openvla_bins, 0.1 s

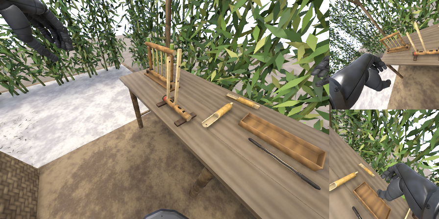R 464 -98 326, -2 55 83, 52 -71 48, 37, tips 15 20 125, 21 72 126, 4 72 125, -12 73 122, -28 76 109. L -273 -155 286, 7 54 84, -23 83 -52, 35, tips 15 -22 125, 21 -71 125, 4 -72 125, -13 -72 121, -28 -74 110. Base. Camera 489, -1 -74 -68

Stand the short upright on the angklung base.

140 131 135 127 136 140 65 128 128 128 128 128 128 128 127 128 128 128 128 128 128 128 128 128 128 128 128 128 93 128 128 128 128 128 128 128 128 128 128 128 128 128 128 128 128 128 128
